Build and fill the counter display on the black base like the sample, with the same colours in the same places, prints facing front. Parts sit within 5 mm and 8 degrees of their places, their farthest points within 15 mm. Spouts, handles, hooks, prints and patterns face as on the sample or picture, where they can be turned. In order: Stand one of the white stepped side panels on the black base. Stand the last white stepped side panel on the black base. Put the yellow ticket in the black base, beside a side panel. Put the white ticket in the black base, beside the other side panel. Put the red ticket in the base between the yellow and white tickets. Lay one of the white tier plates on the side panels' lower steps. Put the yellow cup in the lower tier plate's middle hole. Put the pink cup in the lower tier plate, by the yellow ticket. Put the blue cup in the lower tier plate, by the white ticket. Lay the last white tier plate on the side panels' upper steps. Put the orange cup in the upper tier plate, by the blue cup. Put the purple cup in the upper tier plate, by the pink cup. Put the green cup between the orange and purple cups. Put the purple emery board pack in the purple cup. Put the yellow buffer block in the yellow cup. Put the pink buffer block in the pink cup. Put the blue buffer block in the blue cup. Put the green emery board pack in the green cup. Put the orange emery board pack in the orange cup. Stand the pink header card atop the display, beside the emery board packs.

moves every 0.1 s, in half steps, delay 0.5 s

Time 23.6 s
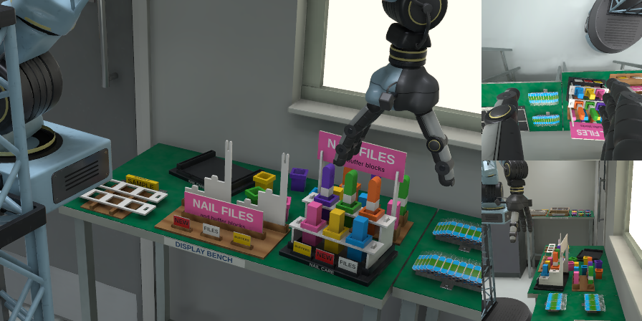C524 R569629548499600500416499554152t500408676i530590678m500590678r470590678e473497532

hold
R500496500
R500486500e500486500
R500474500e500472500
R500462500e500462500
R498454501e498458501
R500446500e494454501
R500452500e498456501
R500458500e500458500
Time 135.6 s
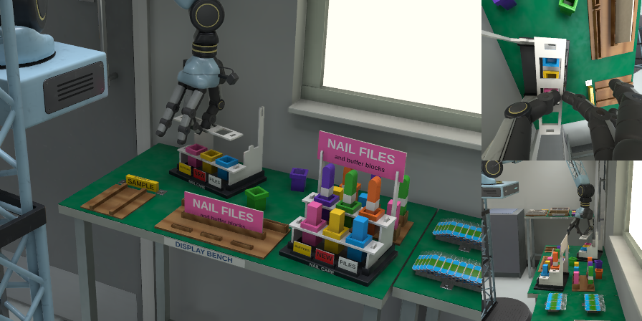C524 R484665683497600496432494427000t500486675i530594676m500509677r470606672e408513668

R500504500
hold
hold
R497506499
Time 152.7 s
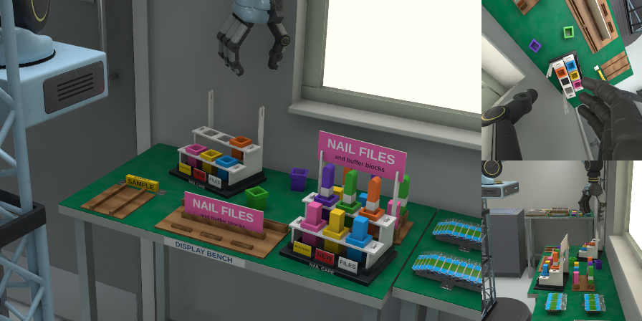C524 R512623678491599506406493466071t500445676i530539678m500539678r470541678e422494657

R549544493501526502500t500502500i500499500m500500501r500499500
R546550495502526499500t500501500i500501500m500501500
R540552497502526499500t500504500i500499500m500499500r500499500
R534554498502526499500t500501500i500501500m500501500r500501500
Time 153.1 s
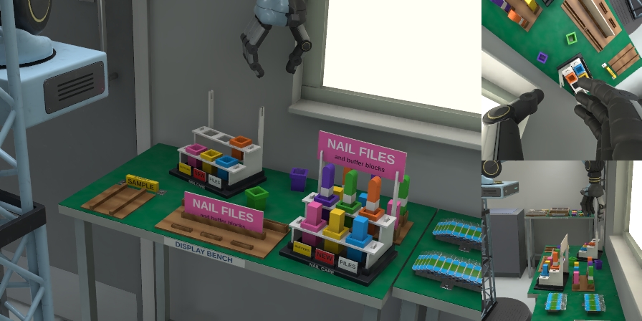C524 R525626674491599508401493484056t500457676i530536678m500536678r470536678e432500659

R528554498502524499500m500499500
R517548499502520499500t500502500m500501500
R511538500502516499500
R504524500500510500500
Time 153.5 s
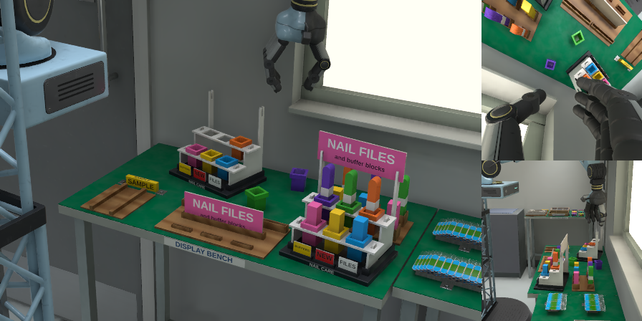C524 R536637673492599510401491507054t500459676i530536678m500536678r470535678e442510661

R502516499500506500500
hold
hold
hold
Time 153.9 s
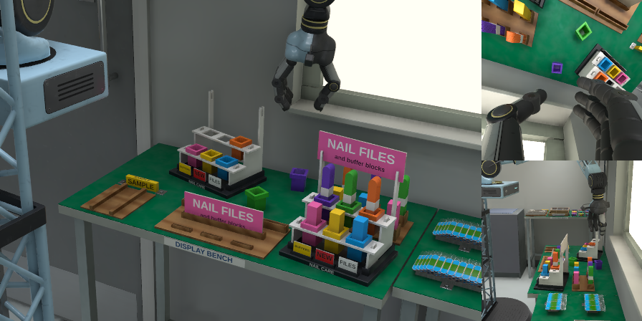C524 R541647672493599512403491521052t500460676i530536678m500536678r470535678e447518662

R500500500
R500502500
R500514500
R500528500
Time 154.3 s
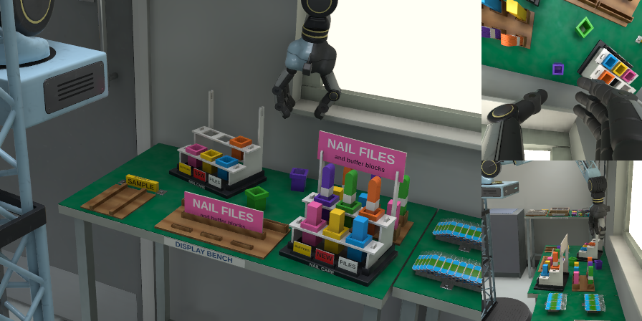C524 R541650672494599512404491525052t500461676i530536678m500536678r470535678e448519663

R500546500
R500560500
R499568498
R500568500
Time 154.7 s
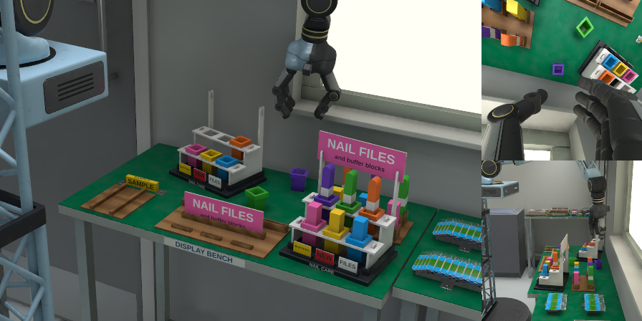C524 R541651672494599512403491525052t500461676i530536678m500536678r470535678e448520663

R500568500
R499568498
R500568500e511550506
R500564500
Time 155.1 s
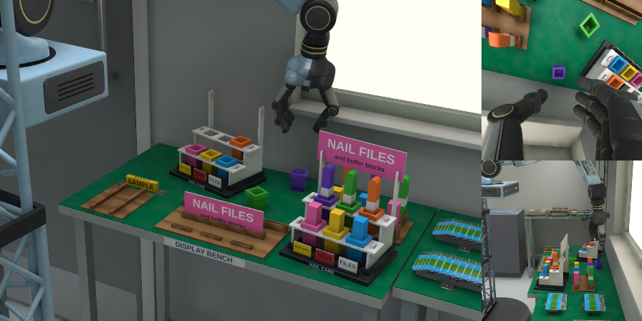C524 R541663672494599512404491525052t500461676i530536678m500536678r470535678e451527664

R500558500
R499550498
R499536498
R500524500t500502500i500499500m500498500r500498500
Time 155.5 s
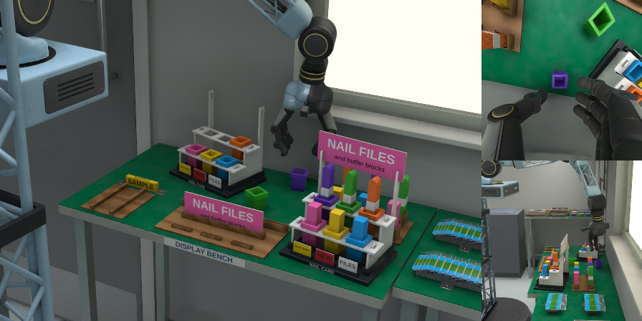C524 R541678672494599512403491525052t500461676i530536678m500536678r470535678e454538665

R500514500500498500500t500505500i500495500m500495500r500495500
R500506500t500509500i500492500
Rt500505500i500496500m500495500r500495500
Rt500505500i500496500m500495500r500495500
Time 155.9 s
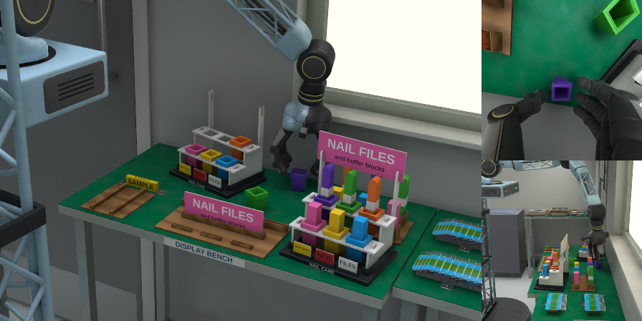C524 R541689672494599512403491525052t500461676i530536678m500536678r470535678e457546665

Rt500504500i500496500m500495500r500495500
R500500500t500503500i500499500m500499500r500500499
Rt500505498i500499499m500498499r500500499
Rt500508497i500498499m500496498r500499499
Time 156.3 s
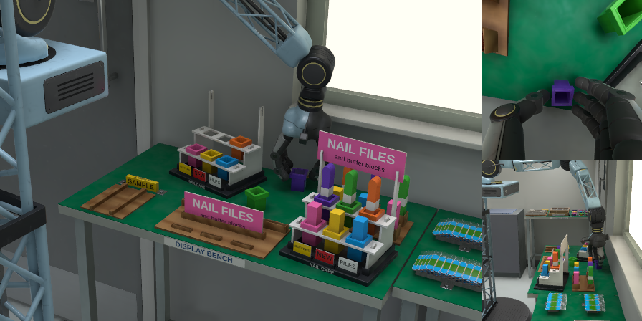C524 R541691672494599512403491524041t500468676i530530678m500532678r470531678e457547665

hold
Rt500507498i500497500m500493498r500497500
R500496500
R500484500t500505499
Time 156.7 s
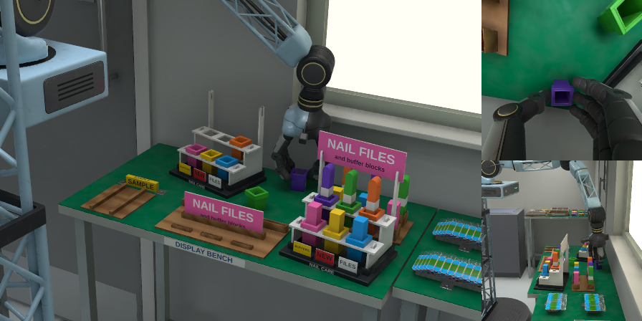C524 R541691672494599512403491524038t500469676i530528678m500530678r470528677e457547665

R500466500500496500500t500506499m500491498r500498500
R497438499499488498500
R494414496497478499500
R489396494497472499500
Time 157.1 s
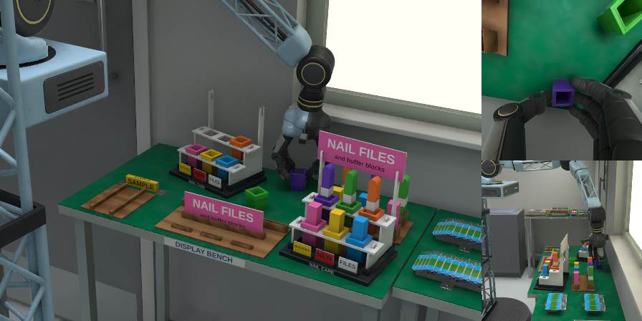C524 R541691672494599512403491524036t500472675i530525677m500531678r470526677e457547665

R481394491497468497500
R467398484497464497500
R448408477495464498500
R429428473495464498500
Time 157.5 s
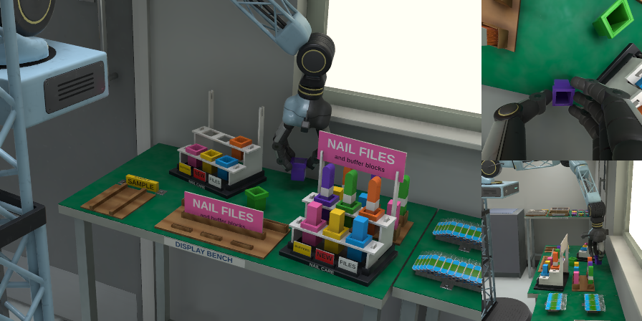C524 R541678672494599511401492515036t500472675i530525677m500531678r470525677e454538665

R410450475497464497500
R400466493497464497500
R396472517497464497500e406456501
R401480543497464497500
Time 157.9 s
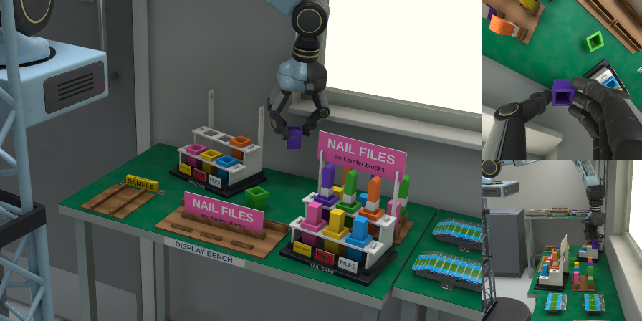C524 R533657669494600507401494490036t500472675i530525677m500531678r470525677e444520664

R409486561497464497500
R418494575497464497500
R425506580498466496500
R435524584498466496500
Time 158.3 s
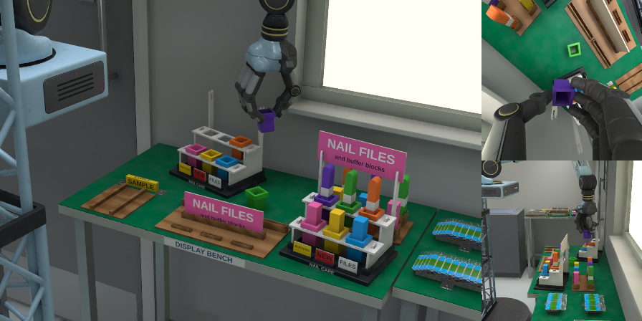C524 R510647669495600504408497461036t500472675i530525677m500531678r470525677e426506663

R446538584501466497500
R461550575501476497500
R474554558502488499500
R485546535500496500500
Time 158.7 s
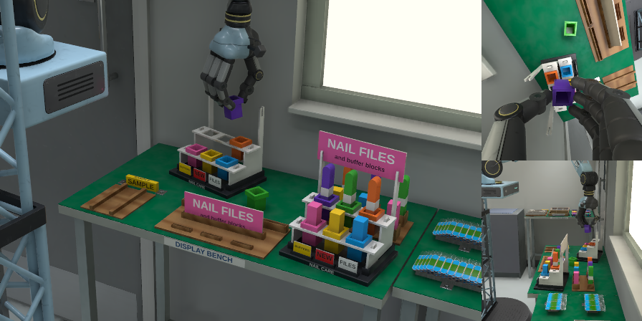C524 R495646683497600501420499440036t500472675i530525677m500531678r470525677e409504664

R495534513
R499516503
Ri500499500r500498500
hold
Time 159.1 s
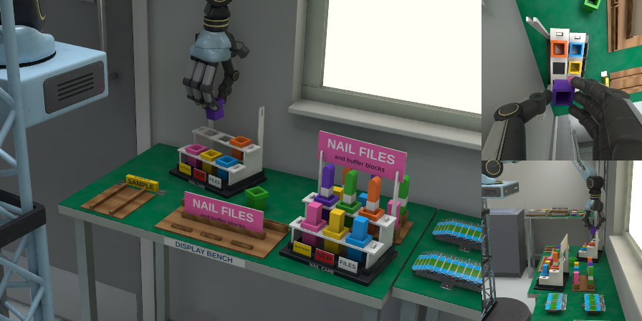C524 R486656699499600500432499427036t500472675i530525677m500531678r470525677e403513668

R502500499502500499500
hold
hold
R503504501499500503500
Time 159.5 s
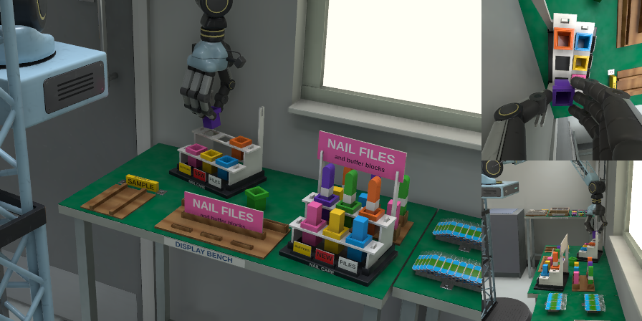C524 R485661701499600500432499427036t500472675i530524677m500531678r470525677e403516670

R503508501498498505500
R503510503499498507500
R502510504
R500512500
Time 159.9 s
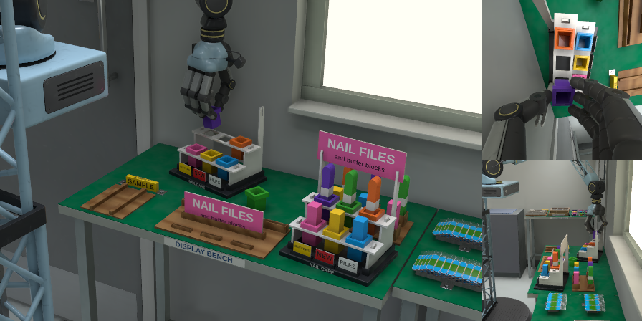C524 R485661701499600501432500427036t500472675i530524677m500531678r470525678e404516670

R495514498
R493512499
R493510499m500490499r500498499
R496508500
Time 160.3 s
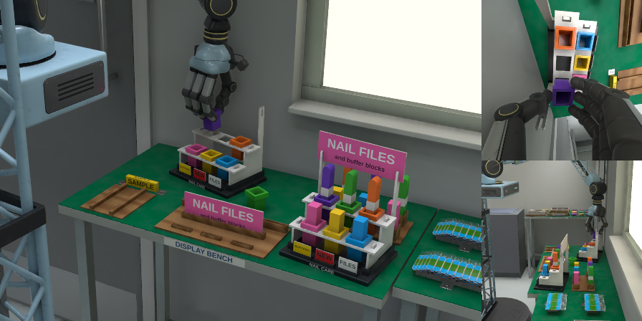C524 R486663701495600500433497426036t500472675i530524677m500531678r470525678e407518670

R500510500499500503500
R506516499500500509500
R513522499500500515500
R511526500502500514500
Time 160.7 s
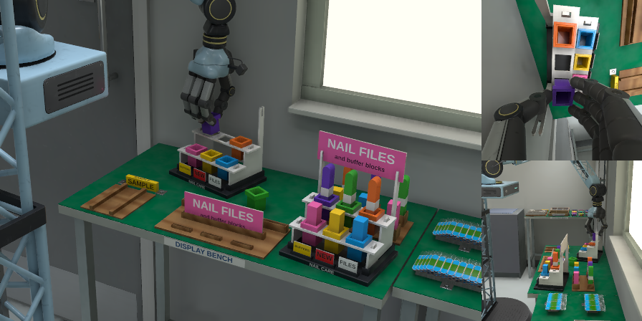C524 R484666701495600500433497426036t500472675i530524677m500531678r470525677e407519671

R506528499504500509500t500506499
R502524499504500505500
R500518500m500491498
Rt500506499m500493498
